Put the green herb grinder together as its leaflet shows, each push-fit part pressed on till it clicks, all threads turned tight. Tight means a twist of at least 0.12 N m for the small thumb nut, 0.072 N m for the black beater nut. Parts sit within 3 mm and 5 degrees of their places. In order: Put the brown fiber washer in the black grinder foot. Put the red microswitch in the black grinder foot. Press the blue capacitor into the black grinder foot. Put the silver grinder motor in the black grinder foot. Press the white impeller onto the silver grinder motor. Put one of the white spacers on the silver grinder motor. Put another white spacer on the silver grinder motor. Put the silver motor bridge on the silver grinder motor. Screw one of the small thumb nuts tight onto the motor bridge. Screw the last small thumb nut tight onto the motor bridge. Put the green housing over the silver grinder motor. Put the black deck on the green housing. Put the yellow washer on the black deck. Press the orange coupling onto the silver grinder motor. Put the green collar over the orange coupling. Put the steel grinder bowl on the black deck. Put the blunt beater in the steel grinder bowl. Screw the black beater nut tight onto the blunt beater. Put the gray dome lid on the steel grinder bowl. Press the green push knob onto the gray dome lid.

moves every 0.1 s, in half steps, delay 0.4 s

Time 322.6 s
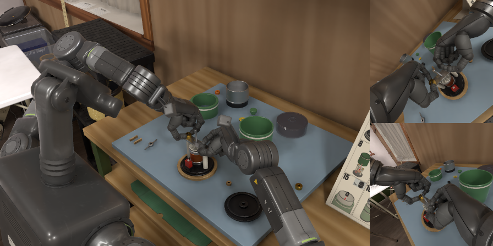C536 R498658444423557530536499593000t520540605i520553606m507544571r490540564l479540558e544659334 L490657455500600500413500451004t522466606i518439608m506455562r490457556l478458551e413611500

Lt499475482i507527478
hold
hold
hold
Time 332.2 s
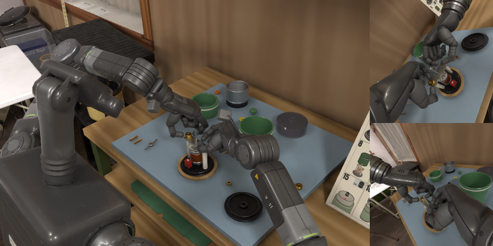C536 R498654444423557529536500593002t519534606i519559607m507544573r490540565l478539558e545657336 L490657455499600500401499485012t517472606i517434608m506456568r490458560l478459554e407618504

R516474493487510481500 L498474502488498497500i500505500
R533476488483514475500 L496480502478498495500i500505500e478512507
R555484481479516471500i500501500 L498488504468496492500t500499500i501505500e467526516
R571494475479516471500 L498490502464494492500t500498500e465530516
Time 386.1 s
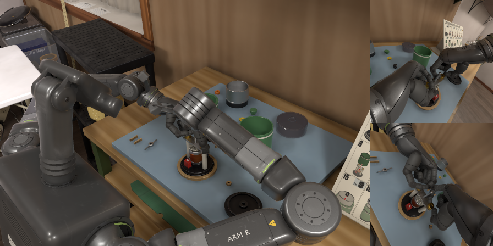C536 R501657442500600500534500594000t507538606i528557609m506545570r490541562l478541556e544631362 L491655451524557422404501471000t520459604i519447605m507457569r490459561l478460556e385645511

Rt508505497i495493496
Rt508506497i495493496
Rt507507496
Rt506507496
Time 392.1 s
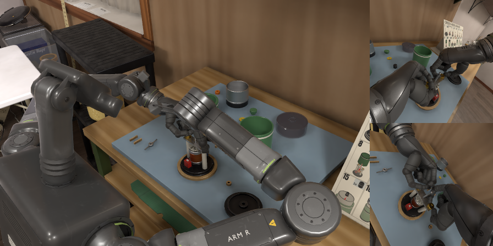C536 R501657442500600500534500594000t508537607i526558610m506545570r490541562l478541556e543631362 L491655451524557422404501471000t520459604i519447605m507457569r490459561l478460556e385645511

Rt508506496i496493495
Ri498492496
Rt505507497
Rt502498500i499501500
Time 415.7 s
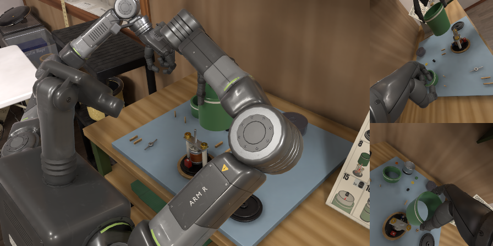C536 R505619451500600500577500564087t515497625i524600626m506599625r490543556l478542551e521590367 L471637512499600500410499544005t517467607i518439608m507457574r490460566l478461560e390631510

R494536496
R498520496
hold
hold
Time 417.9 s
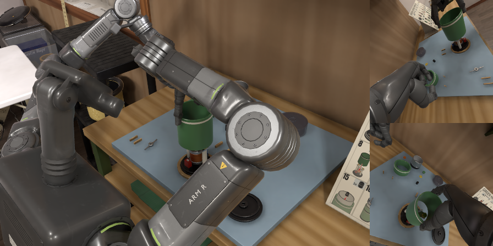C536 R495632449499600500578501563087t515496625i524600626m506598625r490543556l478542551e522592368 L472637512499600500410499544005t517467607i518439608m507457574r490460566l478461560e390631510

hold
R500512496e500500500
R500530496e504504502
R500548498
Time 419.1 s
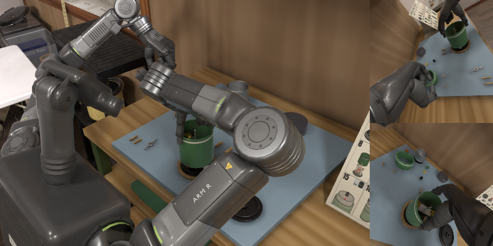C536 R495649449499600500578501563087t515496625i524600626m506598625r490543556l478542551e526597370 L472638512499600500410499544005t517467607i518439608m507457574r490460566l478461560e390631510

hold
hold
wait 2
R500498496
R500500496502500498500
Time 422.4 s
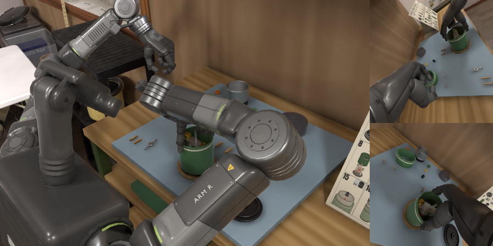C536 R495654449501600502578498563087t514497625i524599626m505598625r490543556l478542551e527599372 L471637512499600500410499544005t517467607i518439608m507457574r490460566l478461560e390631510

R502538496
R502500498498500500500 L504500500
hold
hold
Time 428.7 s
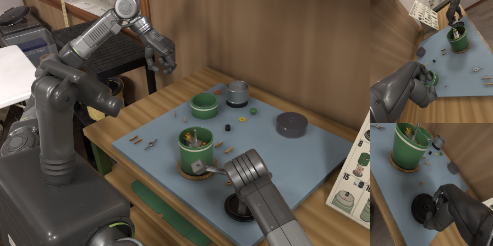C536 R523672408500600499531501595019t517523606i517571607m506544574r490541566l478539560e537633309 L472638512499600500410499544005t517467607i518439608m507457574r490460566l478461560e390631510

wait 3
R500508500
R500518502
R500520502
R498514500
R498506498
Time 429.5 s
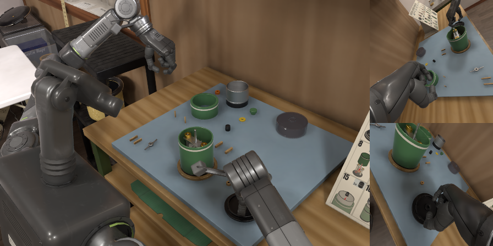C536 R523673408499600499531501595019t517523606i517571607m506544574r490541566l478539560e537633309 L472638512499600500410499544005t517467607i518439608m507457574r490460566l478461560e390631510

R498500498500500500500
hold
hold
hold
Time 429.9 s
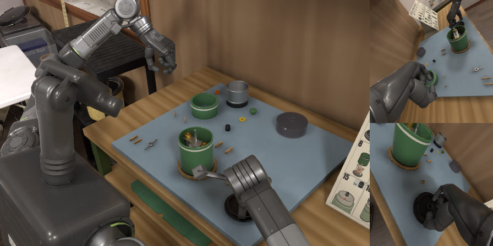C536 R523677409499600499531501595019t517523606i517571607m506544574r490541566l478539560e537635309 L472638512499600500410499544005t517467607i518439608m507457574r490460566l478461560e390631510

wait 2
Rt500505500i500495500
hold
Ri500495500
Ri501495500
Ri501495500
Rt501502500i501495500
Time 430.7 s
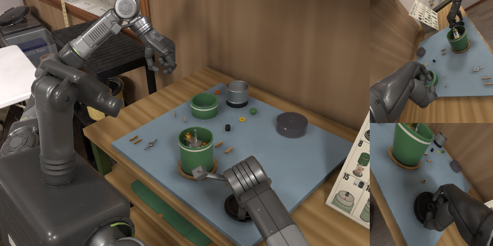C536 R523677408499600499531501595016t517525606i517569607m506544574r490541566l478539560e537635309 L472638512499600500410499544005t517467607i518439608m507457574r490460566l478461560e390631510

Rt500503500i500495500
Rt500504500i500495500
Rt500501499i500499499
Rt501503498i501496498m500500498r500500498l501500499
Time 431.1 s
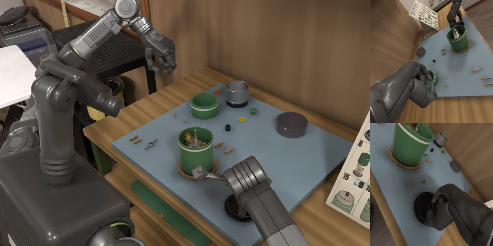C536 R523677408499600499531501595010t517528606i518563608m506544574r490541566l478539560e537635309 L472638512499600500410499544005t517467607i518439608m507457574r490460566l478461560e390631510

Rm500500497r500500497l501500497
Rt501504498i501495498m500500497r500500497
Rt500505498i501494497m500500497r500500497l500500497
Ri501493497m500500497
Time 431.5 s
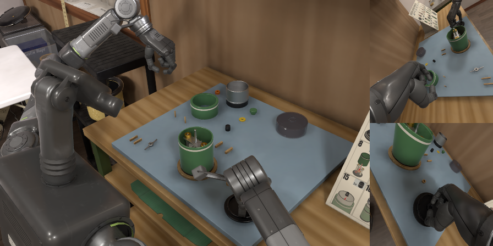C536 R523677408499600499531501595008t517529607i518561608m506544574r490541566l478539560e537635309 L472638512499600500410499544005t517467607i518439608m507457574r490460566l478461560e390631510

Rt500506497m500500497r500501498l500501498
Ri501492496m500500497r500501498l500501498
R500496500
R500492500t500508496i502491495m500501498r500501498l500501498
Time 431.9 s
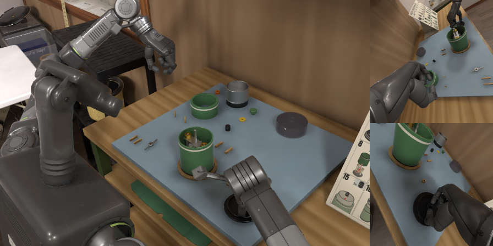C536 R523677408499600499531501595007t518530607i518561608m506544570r490540562l479539556e537635309 L472638512499600500410499544005t517467607i518439608m507457574r490460566l478461560e390631510

R500484500
R498480498t500509496i502489495m500501498r500501498l500501498
R496474498
R496466500500502500500t500509495m500500498r499501498
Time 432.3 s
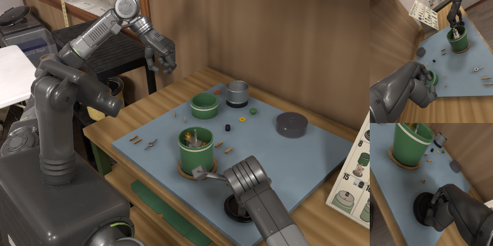C536 R523677408499600499531501595007t518530607i518561608m506544567r490541560l479540554e537635309 L472638512499600500410499544005t517467607i518439608m507457574r490460566l478461560e390631510

R491442512500510500500
R481420525500520500500e510446551
R468410544500524500500
R457412560500526498500
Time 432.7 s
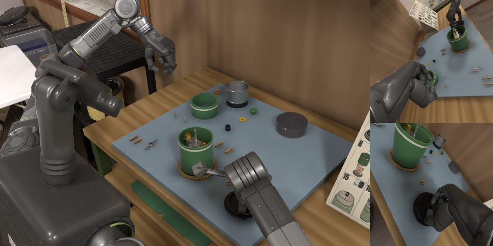C536 R523673408499600499531501595008t518530607i518561609m506545564r490542558l478542552e537634310 L472638512499600500410499544005t517467607i518439608m507457574r490460566l478461560e390631510

R448420572500524498500
R444428577500522500500
R442436581500522500500e476418617
R442444583500522500500e464422614
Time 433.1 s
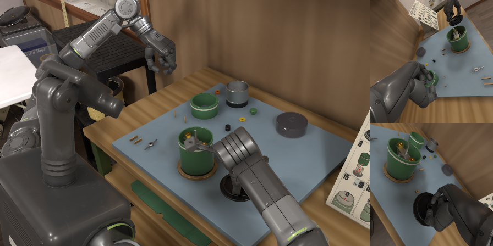C536 R520660413499600499541501591007t518530607i518561609m506545563r490543557l478542552e539624318 L472638512499600500410499544005t517467607i518439608m507457574r490460566l478461560e390632510

R442452581502524498500e454430612
R444466575502526498500e451444604
R453482564502526500500e454458586
R466498546502524500500
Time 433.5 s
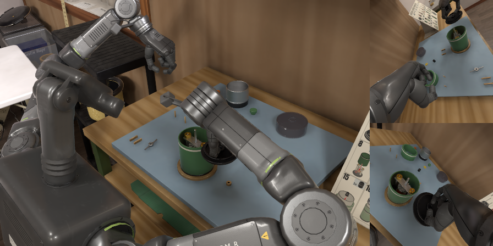C536 R508643431500600499557501582007t518530607i518561609m506545563r490543557l478542551e535603347 L472638512499600500410499544005t517467607i518439608m507457574r490460566l478461560e390631510

R481514525502518500500
R494522508500512500500
R500516498
hold
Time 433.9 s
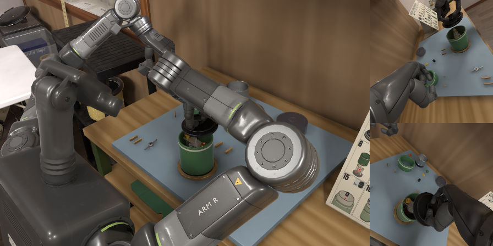C536 R497638446500600500571500570007t518530607i518561609m506545563r490543557l478542551e526594365 L472638512499600500410499544005t517467607i518439608m507457574r490460566l478461560e390631510

hold
hold
hold
hold
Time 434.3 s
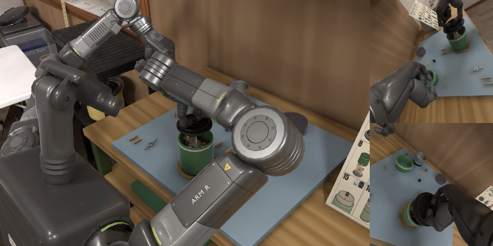C536 R496641449500600499576501565007t518530607i518561609m506545563r490543557l478542551e525594368 L472638512499600500410499544005t517467607i518439608m507457574r490460566l478461560e390631510

hold
R500500496502500502500
R502502496506500504500
R502504496506500506500
R502504496
R500504496
R500502496
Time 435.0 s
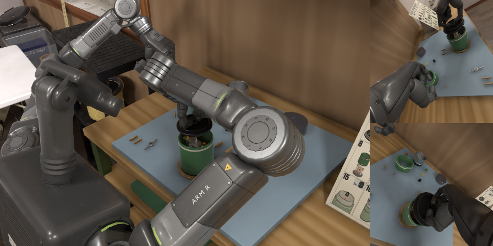C536 R496642448499600500576501565007t518530607i518561609m506545563r490543557l478542551e525595368 L472638512499600500410499544005t517467607i518439608m507457574r490460566l478461560e390631510

R500502496
R500504496
R500504498
R500504498
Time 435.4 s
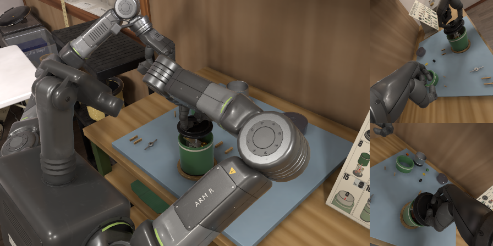C536 R496643448497600502576501565007t518530607i518561609m506545563r490543557l478542551e527596367 L472638512499600500410499544005t517467607i518439608m507457574r490460566l478461560e390631510

hold
R498500496
hold
hold
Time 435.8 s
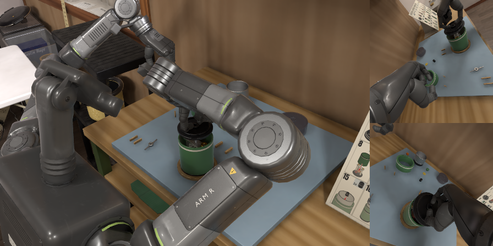C536 R496644448497600502576501565007t518530607i518561609m506545563r490543557l478542551e527596367 L472638512499600500410499544005t517467607i518439608m507457574r490460566l478461560e390631510

hold
R500510498
R500520498
R500518498
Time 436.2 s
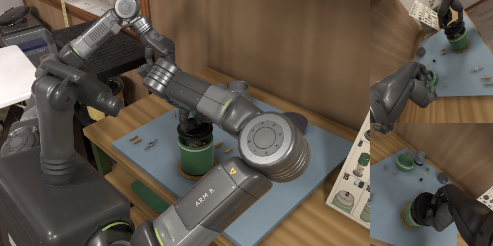C536 R496645448497600502576501565007t518530607i518561609m506545563r490543557l478542551e527596367 L472638512499600500410499544005t517467607i518439608m507457574r490460566l478461560e390631510

hold
hold
hold
Rt499509495i503489494r500500499l500500499
hold
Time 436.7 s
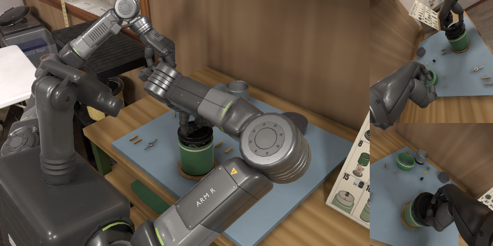C536 R496648448497600502576501565007t518530607i518561609m506545563r490543557l478542551e528598368 L472638512499600500410499544005t517467607i518439608m507457574r490460566l478461560e390631510

hold
hold
R500500496
R500502496
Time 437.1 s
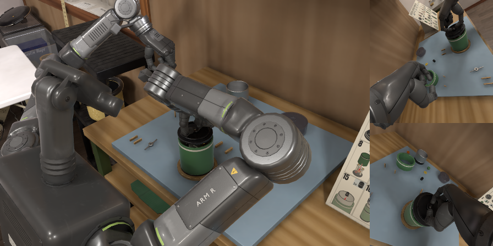C536 R496648448497600502576501565008t517530607i520561609m506545563r490543556l478542551e528598368 L472638512499600500410499544005t517467607i518439608m507457574r490460566l478461560e390631510

R502504496
R502504496
R500504496
R500502496
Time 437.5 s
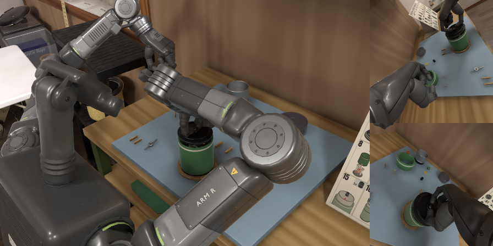C536 R496648448497600502576501565007t517530607i520561609m506545563r490543556l478542551e528598368 L472638512499600500410499544005t517467607i518439608m507457574r490460566l478461560e390631510

R500502496
R500502498
R500504498
hold
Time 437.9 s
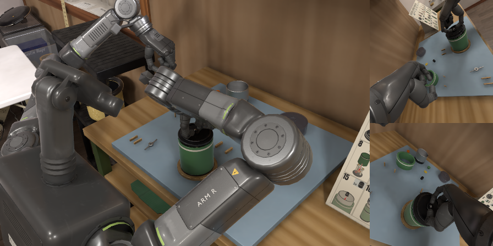C536 R496649448497600502576501565007t517530607i520561609m506545563r490543556l478542551e528598368 L472638512499600500410499544005t517467607i518439608m507457574r490460566l478461560e390631510

R500502496
hold
Rt501509495i499489494
hold
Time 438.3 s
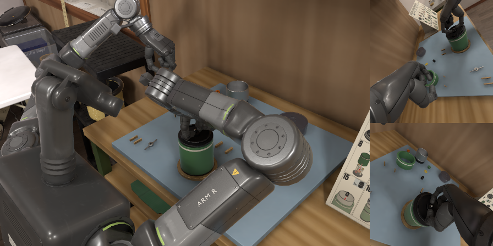C536 R496650448497600502576501565008t517530607i520561609m506545563r490543556l478542551e528599368 L472638512499600500410499544005t517467607i518439608m507457574r490460566l478461560e390631510

hold
Rt501514492i503485491l501500501
Rt502519489i504481488
R500500496
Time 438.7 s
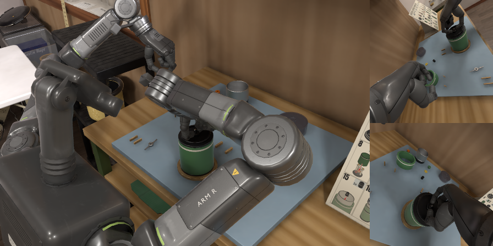C536 R496650448497600502576501565007t517530607i518561609m506545563r490543556l478542551e528599368 L472638512499600500410499544005t517467607i518439608m507457574r490460566l478461560e390631510

R500504496t502520488i505480487
R500506498i504480487
R500510496
R500512496 L500498498
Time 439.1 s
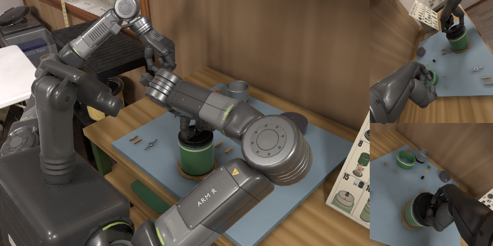C536 R496650448497600502576501565007t518530607i518561609m506545563r490543556l478542551e528599368 L472638512499600500410499544005t517467607i518439608m507457574r490460566l478461560e390631510

R500516496
R500518496
R500522496
R500524496
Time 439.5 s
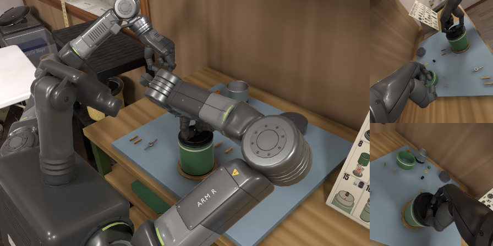C536 R496651448497600503576501565007t518530607i518561608m506545563r490543556l478542551e529599368 L471638512499600500410499544005t517467607i518439608m507457574r490460566l478461560e390631510

R500526496
R500530496
R500532496
R502498498498500500500
R502496498
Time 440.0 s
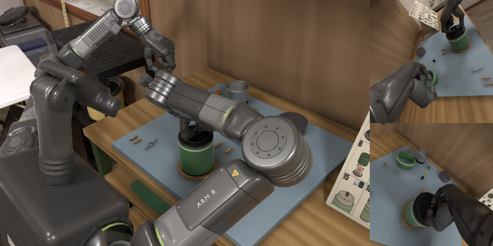C536 R496651448497600503576500565008t518530606i518562608m506545563r490543556l478542551e529599368 L471638512499600500410499544005t517467607i518439608m507457574r490460566l478461560e390631510

L502498498
hold
hold
hold
